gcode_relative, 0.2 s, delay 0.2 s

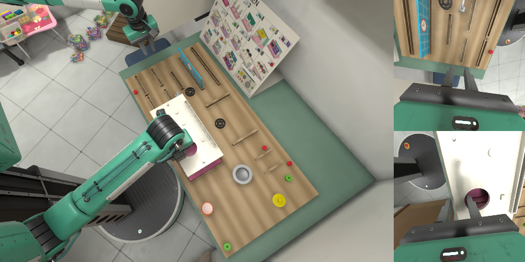R 339 -147 937, 0 0 -100, 100 -7 0, 36. L 478 261 976, 0 0 -100, -100 7 0, 23. Base. Camera 320 -348 1620, 16 32 -93, 81 -58 -6

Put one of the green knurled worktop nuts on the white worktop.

T1 G91 G1 X11.0 Y-10.7 Z13.1
